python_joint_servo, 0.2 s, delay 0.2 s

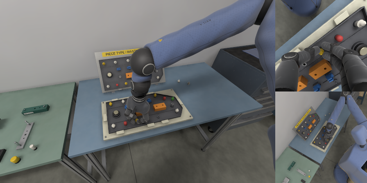R joints 110 23 -110 135 -66 1 138, 504 -8 39, 3 7 -100, 46 89 8, 3, tips 0 -14 175, 15 10 176, -15 14 177. Torso joints 638. Head -2 43. Camera 139 -6 593, 73 -2 -68, -3 -100 0
arm.servo_j([1.919, 0.401, -1.914, 2.363, -1.151, 0.025, 2.400])
arm.gripper.move(0.003)
arm.move_thumb(0.000, -0.014, 0.175)
arm.move_index(0.015, 0.010, 0.176)
arm.move_middle(-0.015, 0.014, 0.177)
torso.move(0.638)
head.move(-0.026, 0.750)

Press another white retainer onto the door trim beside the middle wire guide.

arm.servo_j([1.962, 0.413, -1.899, 2.371, -1.148, 0.076, 2.403])
arm.gripper.move(0.012)
arm.move_thumb(0.000, -0.018, 0.175)
arm.move_index(0.015, 0.016, 0.177)
arm.move_middle(-0.015, 0.017, 0.178)
